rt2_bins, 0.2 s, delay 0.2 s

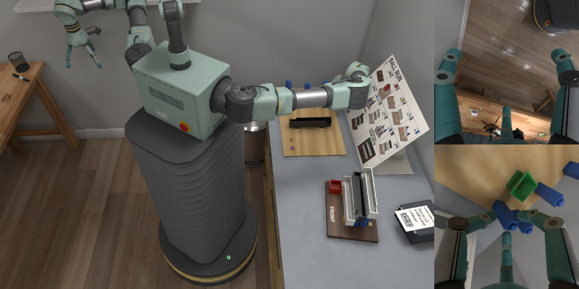R 624 -322 72, 31 41 -86, 52 68 51, 39, tips 0 -27 146, 24 14 146, -24 14 146. L 50 608 280, 0 0 -100, 0 -100 0, 142, tips 0 82 147, 71 -41 147, -71 -41 147. Base. Camera -608 -653 1170, 49 42 -77, 58 -81 -7

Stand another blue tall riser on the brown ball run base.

0 128 128 128 128 128 128 212 128 127 129 129 128 129 128 128 129 128 128 128 128 128 128 0 128 128 128 128 128 128 128 128 128 128 128 128
